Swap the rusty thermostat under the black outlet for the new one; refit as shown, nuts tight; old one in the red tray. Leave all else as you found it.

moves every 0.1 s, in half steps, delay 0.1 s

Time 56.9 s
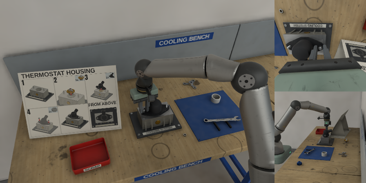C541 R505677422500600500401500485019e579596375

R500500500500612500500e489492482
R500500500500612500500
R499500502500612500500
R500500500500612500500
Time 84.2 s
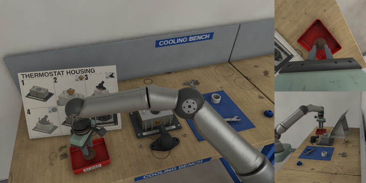C541 R448684376500600500469500405028e537615370

R500448500e503452499
R500456500e502456501
R500458500e502456501
R500458500e502456501
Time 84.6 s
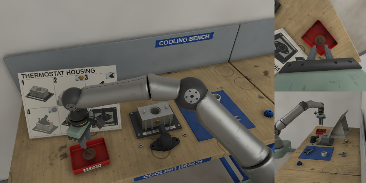C541 R448671376500600500469500405028e537602370

R500456500e502456501
R500456500e502456501
R500456500e503454499
R500456500e501454498
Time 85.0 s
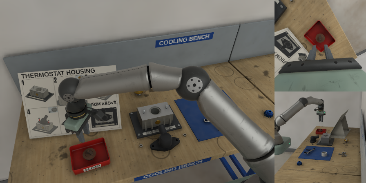C541 R448661376500600500469500405028e537592370

R500458500e502456501
R500462500e501458503
R500474500e501464503
R500486500
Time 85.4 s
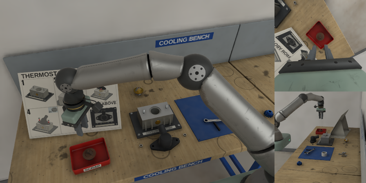C541 R448653376500600500469500405028e537583370

hold
hold
R498498499
hold
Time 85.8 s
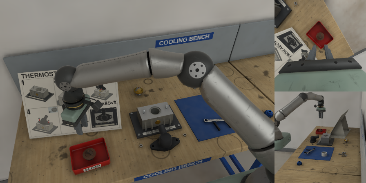C541 R448653376501600500469500405028e537582370

R500500500
R507500504
R517500512500496500500
R536502526500492500500
